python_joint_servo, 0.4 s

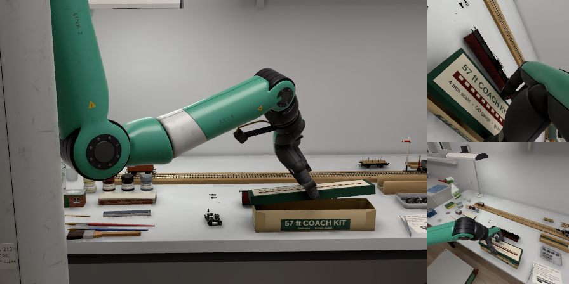R joints 61 4 103 15 -70 -72, 383 -471 87, -12 -48 -87, 99 -1 -14, 51, tips 21 9 153, 21 106 155, 9 56 79. Camera -833 -239 480, 97 -2 -23, -2 -100 -1
arm.servo_j([1.061, 0.062, 1.792, 0.261, -1.218, -1.263])
arm.gripper.move(0.051)
arm.move_thumb(0.021, 0.009, 0.153)
arm.move_index(0.021, 0.106, 0.155)
arm.move_middle(0.009, 0.056, 0.079)

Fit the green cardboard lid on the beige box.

arm.servo_j([1.074, 0.062, 1.771, 0.271, -1.201, -1.282])
arm.gripper.move(0.036)
arm.move_thumb(0.022, 0.018, 0.153)
arm.move_index(0.022, 0.098, 0.155)
arm.move_middle(0.009, 0.055, 0.079)
